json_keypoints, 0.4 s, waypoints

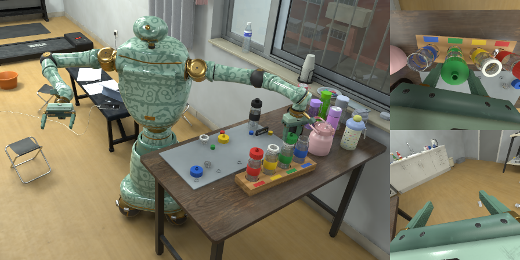R 558 -311 976, 92 25 -30, 26 -97 -1, 110. L 346 732 957, 1 0 -100, 52 -85 1, 59. Base. Camera 1776 475 1840, -84 -11 -54, -17 98 6
{"right": {"points": [447.5, -340.6, 1011.3, 541.2, -247.8, 976.3, 574.9, -373.4, 975.2]}, "left": {"points": [345.8, 732.5, 1077.4, 366.9, 698.3, 957.6, 326.0, 765.6, 957.1]}, "base": [0.0, 0.0, 0.000]}

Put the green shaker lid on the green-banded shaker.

{"right": {"points": [447.3, -340.6, 1011.3, 541.1, -247.8, 976.3, 574.8, -373.3, 975.1]}, "left": {"points": [344.9, 732.5, 1071.1, 363.4, 702.5, 951.3, 327.7, 761.2, 950.8]}, "base": [0.2, 0.1, 0.000]}
